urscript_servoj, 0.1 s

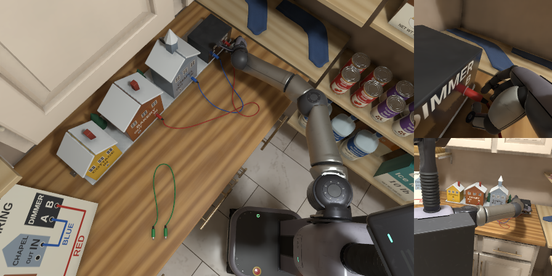R joints 81 89 84 57 44 55 -55, 358 -772 31, 44 -38 -82, -55 -83 9, 10, tips 15 23 91, 14 55 92, 6 37 57, -9 36 49. Torso joints 770. Base. Camera 435 -30 989, -2 -32 -95, -100 -8 5
servoj([1.4055, 1.5547, 1.4657, 0.9946, 0.7716, 0.9597, -0.9542])
rq_move(223)
set_thumb([0.015, 0.023, 0.091])
set_index([0.014, 0.055, 0.092])
set_middle([0.006, 0.037, 0.057])
set_ring([-0.009, 0.036, 0.049])
set_torso([0.770])
set_base([0.000, 0.000, 0.0000])

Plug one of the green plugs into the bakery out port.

set_thumb([0.015, 0.024, 0.091])
set_index([0.014, 0.056, 0.092])
set_middle([0.006, 0.037, 0.062])
set_ring([-0.009, 0.035, 0.053])
set_base([0.000, 0.000, 0.0006])
